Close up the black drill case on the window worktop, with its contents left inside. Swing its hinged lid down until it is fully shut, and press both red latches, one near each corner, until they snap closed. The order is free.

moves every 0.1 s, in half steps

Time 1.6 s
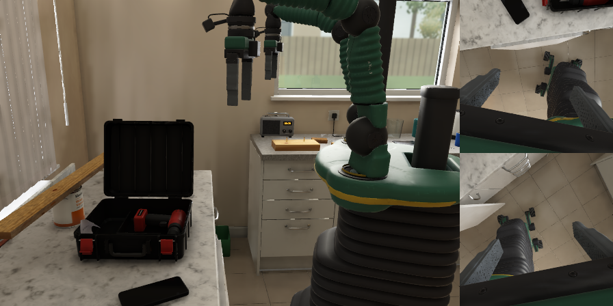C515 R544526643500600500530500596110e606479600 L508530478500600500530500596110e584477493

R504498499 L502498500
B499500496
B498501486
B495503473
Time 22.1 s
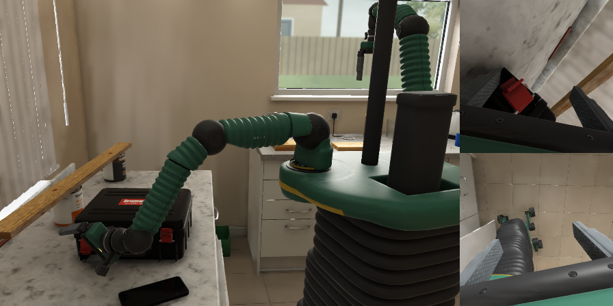C515 R650526641500600500594500533110e652480566 L392636486420535548451415480109e490553481

L504486497
L501490494
L501486486
L502484479
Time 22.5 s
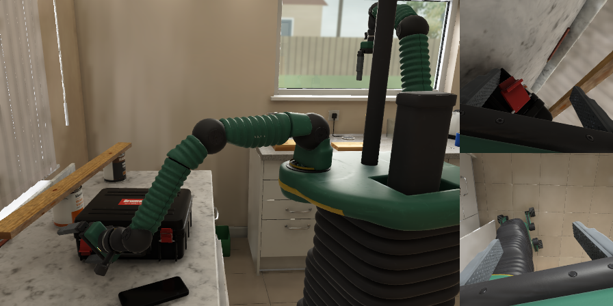C515 R649526641500600500594500533110e652480566 L392635484420536548451415481109e490552480

L502480477
L502480477
L502478479
L503480483
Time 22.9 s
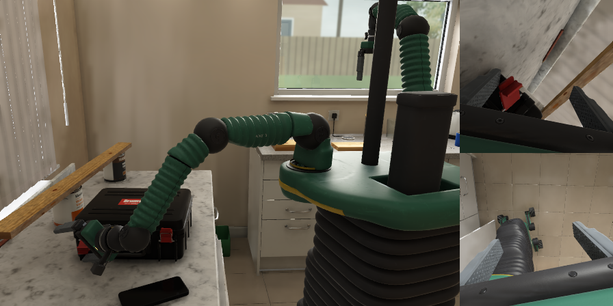C515 R650526641500600500594500533110e652480566 L392631480420535548451415480109e491551478

L504492489
L504506497
L502512512
L502506524
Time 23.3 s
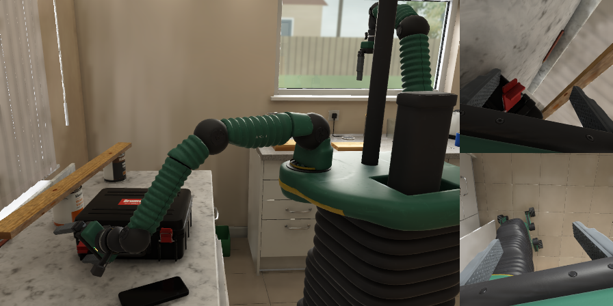C515 R650526641500600500594500533110e652480566 L392633481420535548451415480109e491552478

L501486518
L501464506
L502452498
L501448496
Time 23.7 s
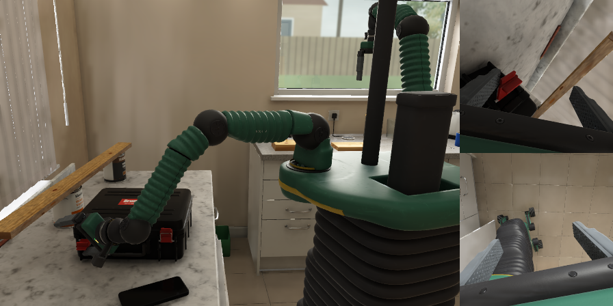C515 R650526641500600500594500533110e652480566 L391626482420535548451415480109e491546479

L499446496
L500452498
L500458502
L501466506
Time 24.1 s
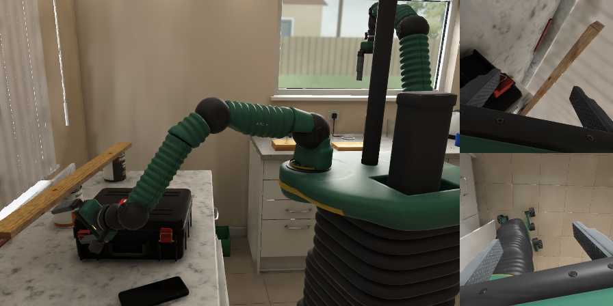C515 R650526641500600500594500533110e652480566 L391617482420535548451415480109e492539480

L499474508
L500484510
L501488508
hold
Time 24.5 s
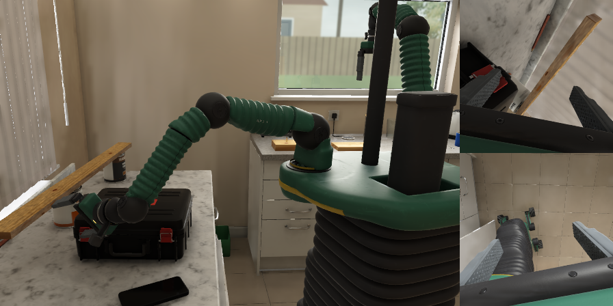C515 R650526641500600500594500533110e652480566 L390615484420535548451415480109e492536481

L504492489
L508488474e499504496
L516476463
L527464461
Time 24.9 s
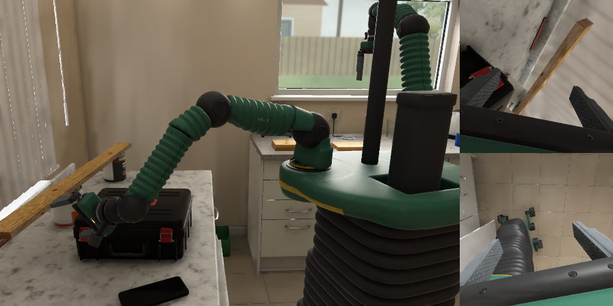C515 R650526641500600500594500533110e652479566 L392612478420535548451415480109e493535480

L542446460
L551432465
L554424470
L553424478
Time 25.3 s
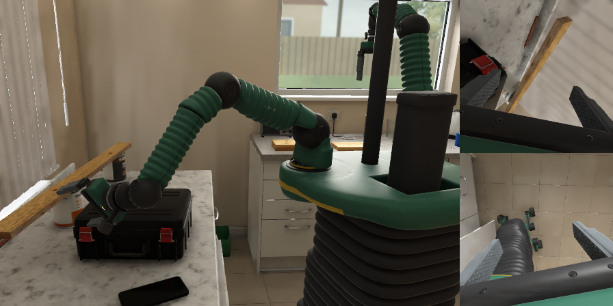C515 R650526641500600500594500533110e652479566 L402598471419535547451415480109e498523478

L544434484
L534448488
L521470494
L508488499
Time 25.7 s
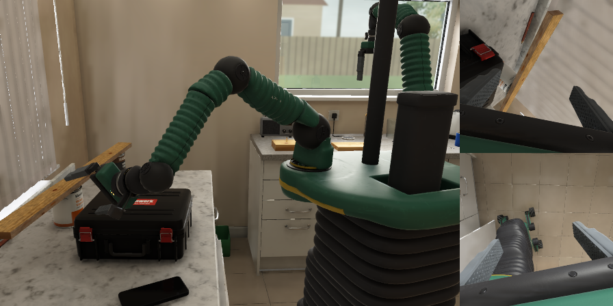C515 R650526641500600500594500533110e652479566 L409590469419535548451415480109e504513479

hold
hold
hold
hold
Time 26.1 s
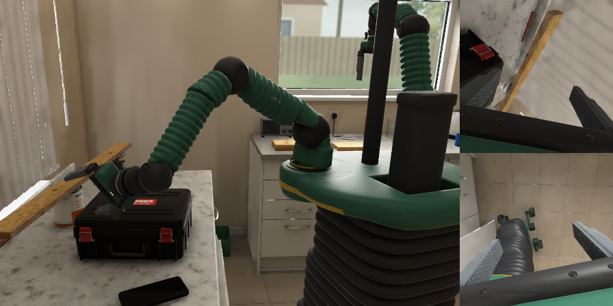C515 R650526641500600500594500533110e652479566 L408590469420535548451415480109e504514479

hold
hold
hold
hold
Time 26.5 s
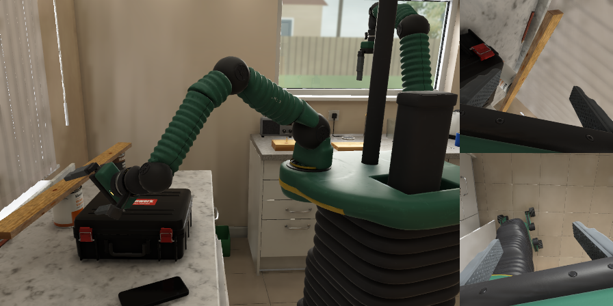C515 R650526641500600500594500533110e652479566 L408590469420535548451415480109e504513479

hold
hold
hold
hold
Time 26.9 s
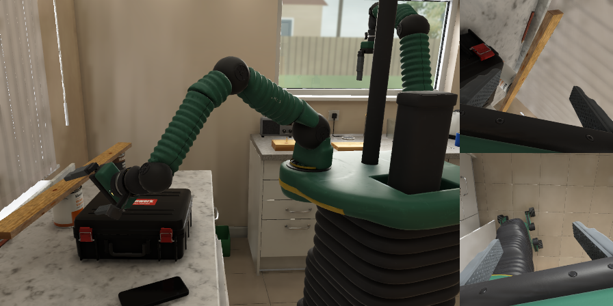C515 R650526641500600500594500533110e652479566 L408590469420535548451415480109e504513479

done
